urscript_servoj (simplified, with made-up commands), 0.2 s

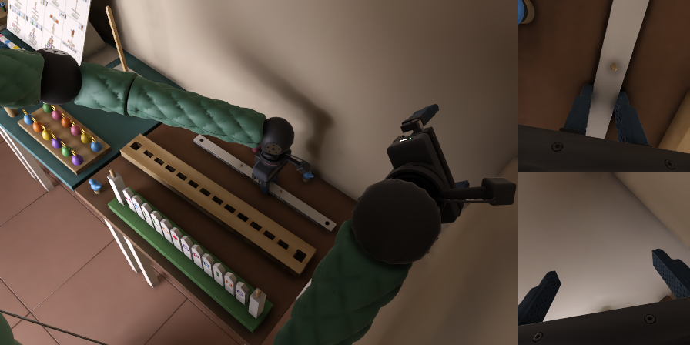R joints 14 10 11 137 14 -80 41, 705 -357 498, 95 -1 -32, -21 -77 -61, 110. L joints 53 18 -81 78 56 -79 -28, 771 -34 14, 0 0 -100, -100 -3 0, 27. Torso joints 902. Camera 257 -351 919, 47 33 -82, 63 -78 5
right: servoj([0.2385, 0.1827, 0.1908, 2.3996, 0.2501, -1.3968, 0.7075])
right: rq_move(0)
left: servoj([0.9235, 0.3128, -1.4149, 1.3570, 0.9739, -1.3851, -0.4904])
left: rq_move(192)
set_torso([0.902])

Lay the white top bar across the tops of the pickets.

right: servoj([0.2405, 0.1831, 0.1904, 2.4010, 0.2499, -1.3998, 0.7082])
left: servoj([0.9380, 0.3427, -1.4250, 1.4410, 0.9838, -1.4150, -0.4415])
left: rq_move(215)
set_torso([0.901])
